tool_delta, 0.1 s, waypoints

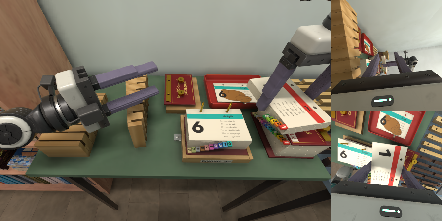R 281 270 255, 0 100 0, 99 0 15, 103. L -32 225 278, 87 0 49, 0 -100 0, 56. Base. Head 0 50. Camera 421, 0 77 64, 100 0 0

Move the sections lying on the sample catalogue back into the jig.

R503463499501500454496 L500500500500499500500 B500500500 E497500
